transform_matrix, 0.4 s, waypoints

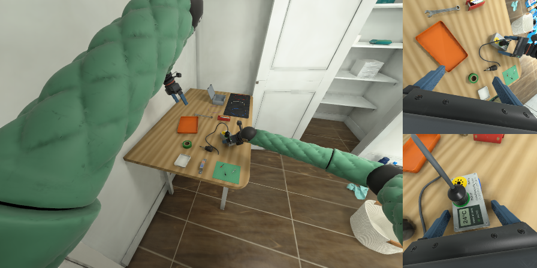R 908 -78 25, 59 37 -72, 54 -84 0, 95. L 957 254 258, 8 -41 -91, -69 -68 24, 110. Camera 153 10 659, 77 11 -62, 14 -99 0
right matrix: 0.606 0.537 0.586 0.908 0.390 -0.843 0.370 -0.078 0.693 0.004 -0.721 0.025; gripper: 0.095
left matrix: 0.718 -0.692 0.077 0.957 -0.611 -0.679 -0.406 0.254 0.333 0.245 -0.911 0.258; gripper: 0.110

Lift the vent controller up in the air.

right matrix: 0.606 0.537 0.587 0.911 0.389 -0.844 0.369 -0.077 0.694 0.005 -0.720 0.023
left matrix: 0.718 -0.692 0.076 0.957 -0.611 -0.679 -0.406 0.254 0.333 0.245 -0.910 0.258
